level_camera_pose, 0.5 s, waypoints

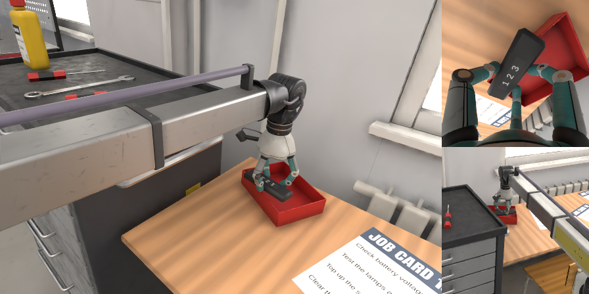R 150 446 605, 0 100 0, 76 0 65, 50, tips 0 -37 147, 25 17 145, -25 18 145. Camera 533, 2 50 87, 100 -4 0
R537611401500600500576500565050t500500500i500500500m500500500

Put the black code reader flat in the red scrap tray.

R551611413500600499592500540035t500513497i495491498m504491498
